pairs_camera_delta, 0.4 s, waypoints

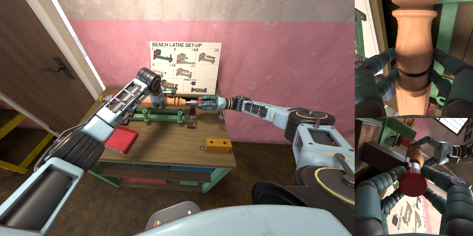R 123 -82 648, -100 -3 4, -4 -19 -98, 20, tips 19 -19 130, 19 17 130, -19 19 130, -19 -20 131. L -87 -93 651, 8 22 97, -5 97 -22, 46, tips 18 31 131, 19 -31 131, -19 -28 131, -19 28 130. Base. Head -16 49. Camera 587, 0 -65 -76

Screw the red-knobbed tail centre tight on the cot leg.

R: position x=+0 y=+0 z=-1 rotation rx=-39.1 ry=-1.2 rz=+1.6 grip=-15 thumb thumb_x=+0 thumb_y=+5 thumb_z=-1 index index_x=+0 index_y=-9 index_z=-3 middle middle_x=+0 middle_y=-9 middle_z=-3 ring ring_x=+0 ring_y=+12 ring_z=-4 | L: position x=-3 y=+0 z=-1 rotation rx=+0.0 ry=-0.3 rz=+0.2 grip=-15 thumb thumb_x=+0 thumb_y=-23 thumb_z=-6 index index_x=+1 index_y=+37 index_z=-15 middle middle_x=+1 middle_y=+34 middle_z=-14 ring ring_x=+1 ring_y=-34 ring_z=-14 | base forward=+0 left=+0 turn_left=+0.0
